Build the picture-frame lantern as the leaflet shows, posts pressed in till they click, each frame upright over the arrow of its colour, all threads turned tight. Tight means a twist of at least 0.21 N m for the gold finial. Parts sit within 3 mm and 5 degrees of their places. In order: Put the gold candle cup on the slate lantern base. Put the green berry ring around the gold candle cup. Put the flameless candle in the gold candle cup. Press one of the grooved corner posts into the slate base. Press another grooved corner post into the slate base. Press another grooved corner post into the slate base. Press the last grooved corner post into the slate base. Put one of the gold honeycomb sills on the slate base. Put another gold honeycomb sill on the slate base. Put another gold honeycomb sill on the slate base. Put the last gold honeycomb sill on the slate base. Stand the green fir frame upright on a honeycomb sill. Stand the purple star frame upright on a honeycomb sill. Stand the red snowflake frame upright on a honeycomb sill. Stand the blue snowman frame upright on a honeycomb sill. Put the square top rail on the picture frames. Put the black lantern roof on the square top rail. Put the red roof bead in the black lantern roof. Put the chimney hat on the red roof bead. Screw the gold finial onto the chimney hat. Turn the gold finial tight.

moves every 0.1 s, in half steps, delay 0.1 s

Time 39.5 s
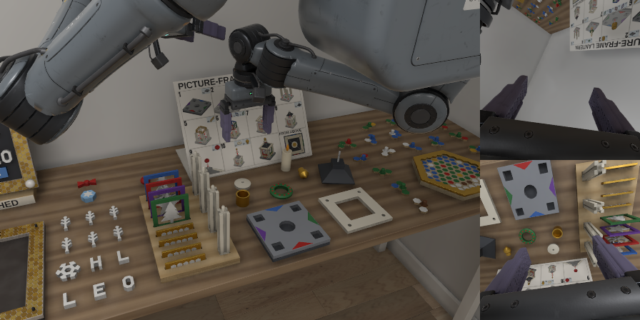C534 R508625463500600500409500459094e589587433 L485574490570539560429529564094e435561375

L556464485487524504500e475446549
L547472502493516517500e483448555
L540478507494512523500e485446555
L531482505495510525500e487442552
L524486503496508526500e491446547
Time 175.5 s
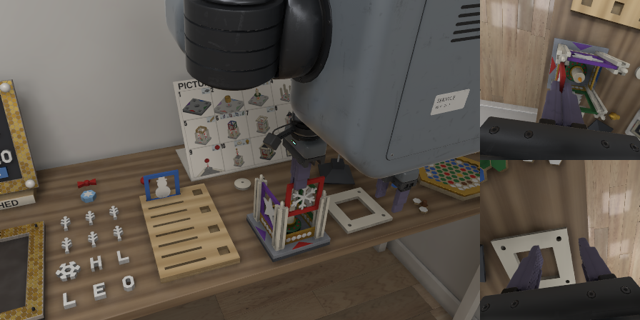C534 R603676465500600500540500408056e661560482 L536645435499600501460499592005e476536447

L498564501
L500546500
L500526500
L500512500
hold
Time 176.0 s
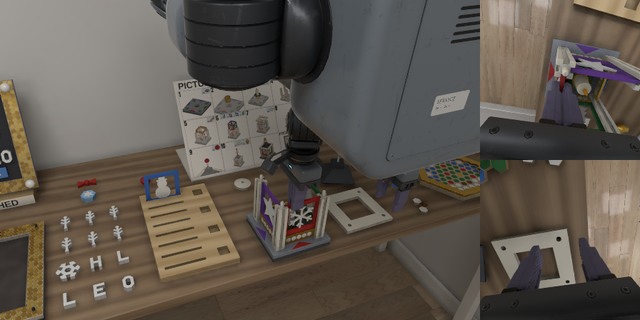C534 R603676466500600500539500408056e661560482 L536656435499600501460499592005e477544446

hold
L500500500500500500510
L500500500500500500509
hold
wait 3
R496500499 L500498500
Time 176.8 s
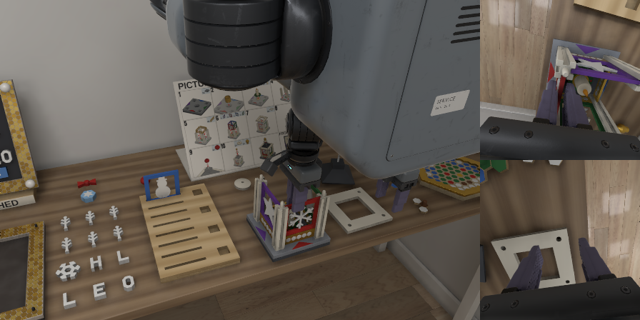C534 R603676466500600500539500408056e661560482 L536656435499600501460499592014e476544446

R477500492 L500484500
R457502484 L496470501500500500506
R448504480 L481456508e480460496
R455506482 L465450517
R467512487 L438468530
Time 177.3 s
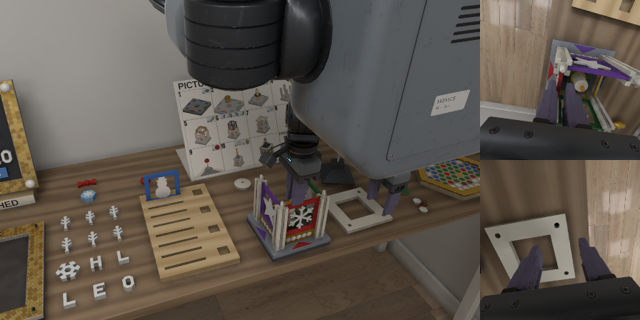C534 R595677463500600500539500408056e653563485 L534650436500600501460499592016e474539446

R477518492 L416492538
R486518496 L407506543500502500500e426478462
R495514497 L405510546e429484459
R500508500 L407512545e419508447
L407514543499502498500e422528444
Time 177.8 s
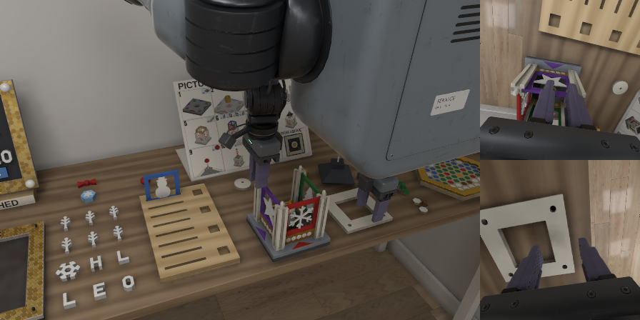C534 R590681460500600500539500408056e646568487 L509647447500600501461499592020e450533433

L407516543e434526447
Re499500498 L405514546e450514455
L407514543e457520455
Re497496503 L407512543501502502500e465518462
L407514543e480508477
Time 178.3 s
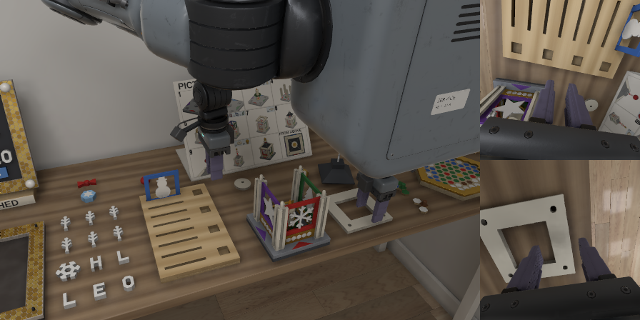C534 R590681461500600500539500408056e646568487 L483651459500600500462500593020e436538420

R501500502 L407512545e486500483
L409514545e486518481
L412514540500502500500e489522485
L421512535
L433508533
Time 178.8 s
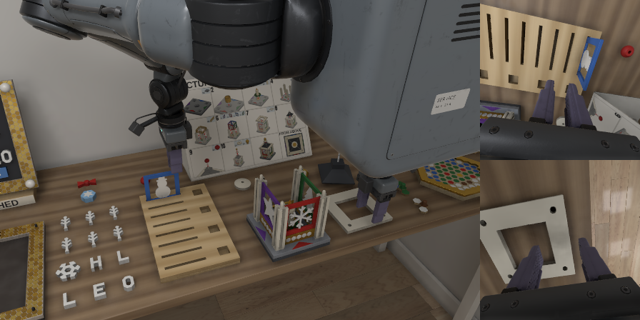C534 R590681460500600500539500408056e646568487 L458655471500600500464500593020e433541416

L445510525
L458512519
L477514513
L492514507
L499510502
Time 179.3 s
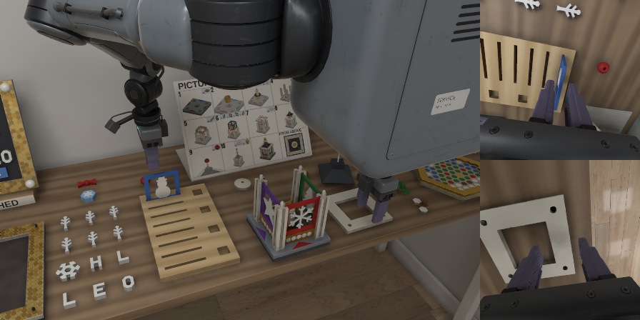C534 R590681461500600500539500408056e646568487 L446658476500600500464500593020e434544418

hold
hold
hold
L498516499
L498532499500502500500
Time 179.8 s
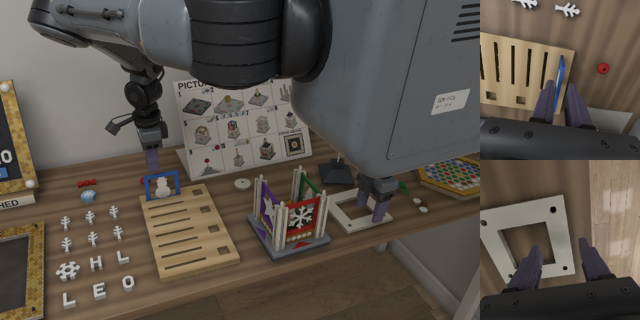C534 R590681461500600500539500408056e646568487 L446659476500600501464499593020e435544418

L499534498
L500526500
L500518500
L500512500
L500506500
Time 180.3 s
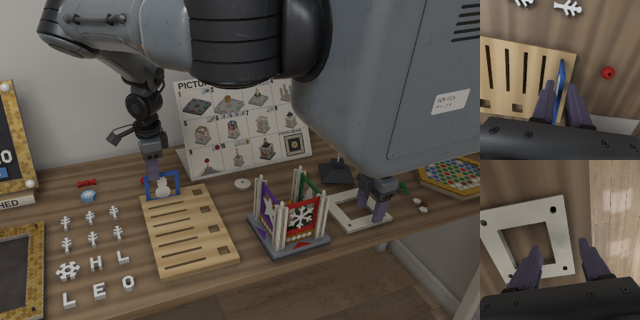C534 R590681461500600500539500408056e646568487 L445667476500600500465500594020e437549419

hold
hold
L500500500500500500480
hold
hold
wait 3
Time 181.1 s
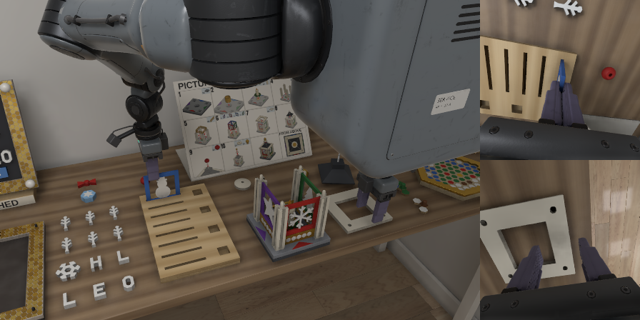C534 R590681461500600500539500408056e646568487 L445667476500600500465500594005e437550419

hold
hold
L500490500
L500470500
L508452500e490462495
L522438495e488456493
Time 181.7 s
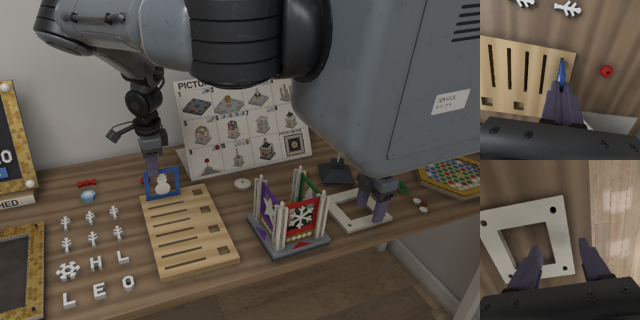C534 R590681461500600500539500408056e646567487 L446661476500600501465499594005e435545418

L545438490499498502500
L573448484
L591454483499500502500
L595456481497500503500
L595458481497498503500e521480529
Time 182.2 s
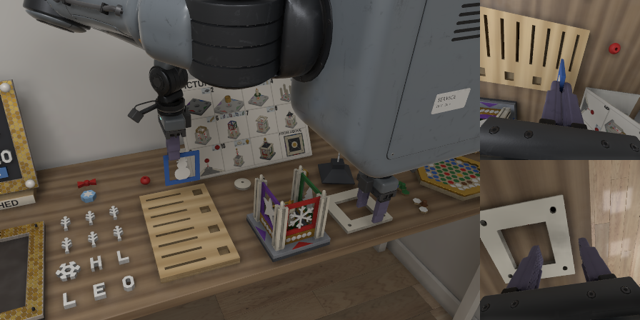C534 R590681461500600500539500408056e646568487 L466646472497600500464499593005e435538419

L595458481e523478528
Re500500500 L594460479498498501500e531482532
L595458481499498502500
L597458481497498503500
L597458481e553482542
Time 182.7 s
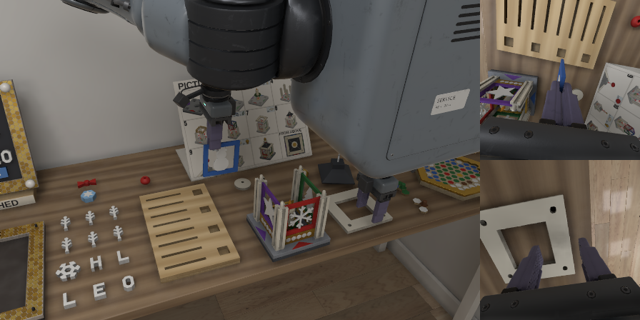C534 R590681460500600500539500408056e646568487 L493634467495600498462500592005e445532429

L593460482499500502500e564460545
L591460483499498502500e570446543
L586464482e572450537
L577472485498500501500e561470529
L567482486499500502500e558482526
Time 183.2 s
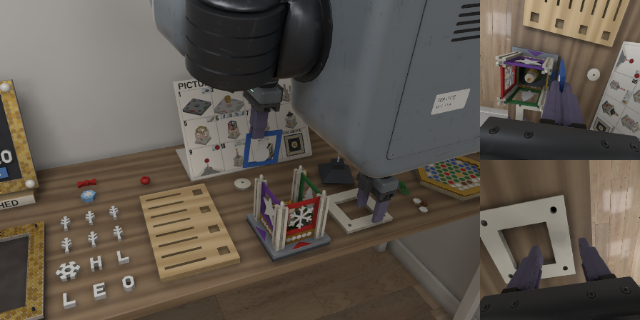C534 R590681461500600500539500408056e646568487 L515625463493600497461500592005e459522438

L555492489e555480521
L538502493e544484514
L518512497
L508512500
hold
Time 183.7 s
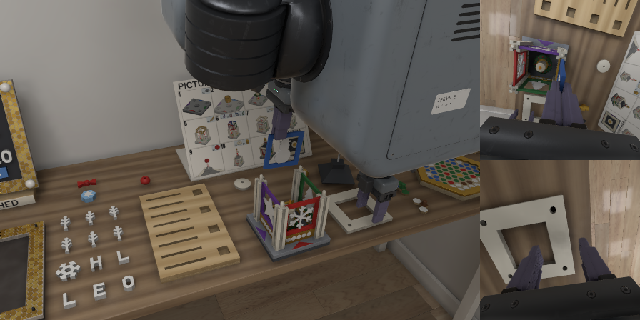C534 R590681461500600500539500408056e646568487 L526625461492600497461500592005e472519443

hold
hold
L498514499500498500500
L498526499
L500526500
L501518502
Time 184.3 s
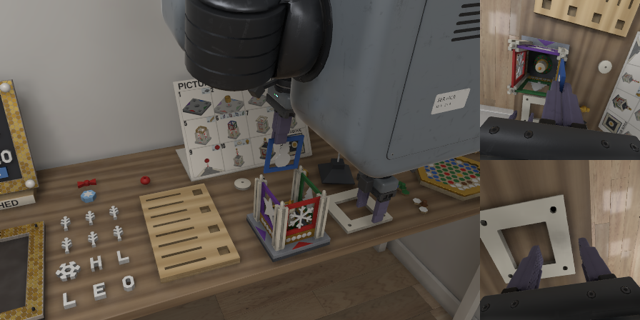C534 R590681461500600500539500408056e646568487 L526629460492600497460500592005e472522444

L503512503
L507508502
L505510503
L500516500
L495528497502500493500
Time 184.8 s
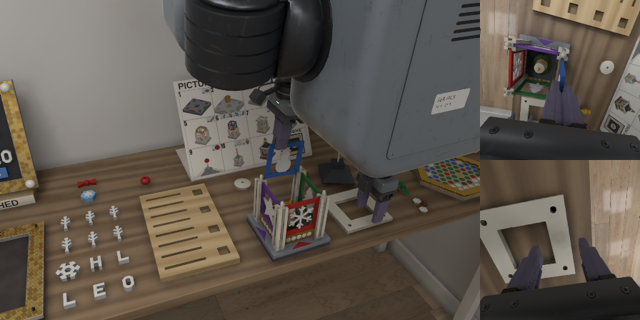C534 R590681461500600500539500408056e646568487 L527632461491600497460500592005e473525445

L491540497504500486500
L490554495504500486500e465534490
L493568496503500491500e486544496
L498570499e501548502
L500564500e509548503
